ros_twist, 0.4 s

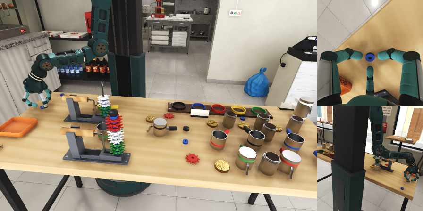R 381 -241 11, 0 0 -100, -61 80 0, 41, tips 0 -29 137, 25 14 137, -25 14 137. Base. Camera 967 594 521, -82 -27 -51, -33 94 3

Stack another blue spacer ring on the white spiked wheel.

twist: {linear: {x: 0.001, y: 0.000, z: -0.028}, angular: {x: 0.00, y: 0.00, z: 0.00}}
gripper: {position: 0.038}
thumb: {thumb_x: 0.000, thumb_y: 0.003, thumb_z: -0.001}
index: {index_x: -0.003, index_y: 0.000, index_z: -0.001}
middle: {middle_x: 0.000, middle_y: 0.000, middle_z: 0.000}
cmd_vel: {linear: {x: 0.000, y: 0.000}, angular: {z: 0.000}}
